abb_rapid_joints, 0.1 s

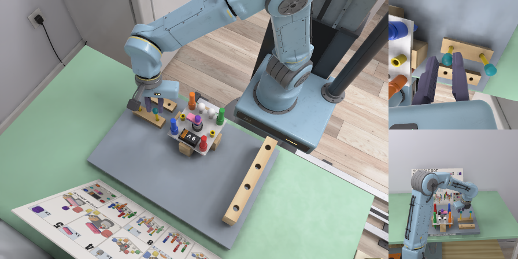R joints 21 17 -28 107 15 66 70, 435 -277 122, 31 14 -94, 43 -90 1, 21. Torso joints 352. Camera 713 26 852, -35 -20 -91, -51 86 1
MoveAbsJ [21.4,16.8,-28.0,107.4,15.3,65.5,70.3], vmax, fine, tool0;
g_MoveTo 21.4;
Set_torso [352.0];

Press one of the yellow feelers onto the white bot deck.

MoveAbsJ [21.7,17.6,-27.7,109.1,17.3,63.1,69.4], vmax, fine, tool0;
